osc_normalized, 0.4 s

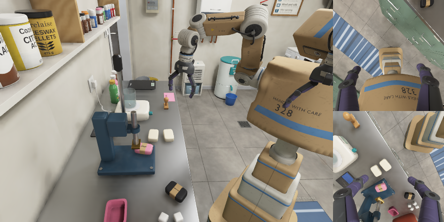R 339 -480 265, 6 -3 -100, -15 99 -4, 92, tips 0 -55 146, 0 53 147. L 298 4 356, 6 3 -100, -1 -100 -3, 126, tips 0 75 146, 0 -74 147. Camera 962 -17 663, -63 -55 -55, -67 74 3

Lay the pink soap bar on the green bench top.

[0.113, 0.014, -0.113, -0.129, -0.079, 0.429, -0.31, 0.000, 0.006, 0.004, 0.000, -0.028, 0.000, 0.002, 0.002, -0.001, 0.000, 0.000, 0.000, -1.00, 0.000, 0.000, 0.000, 0.000, 0.000, 0.000]
